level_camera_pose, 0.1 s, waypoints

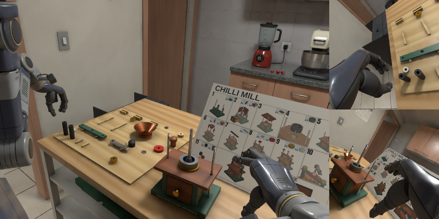R 184 358 417, -17 75 64, 1 -64 77, 96, tips 15 -12 123, 21 106 124, 4 106 125, -13 107 122, -28 104 102. L -413 403 872, 0 100 1, -36 1 -93, 28, tips 15 -26 124, 23 -68 125, 6 -68 125, -10 -40 66, -22 -39 60. Base. Camera 1392, 1 40 92, 100 -3 0
R546589354483575564501436577096t500500500i500500500m500500500r500500500l500500500 L397601468500600501464501407028t500500500i500500500m500500500r500500500l500500500 B500500500

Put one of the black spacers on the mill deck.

R546589354484576563501436577096 L403610466500600501464501407027m500501499r500500499l501500499 B501500500
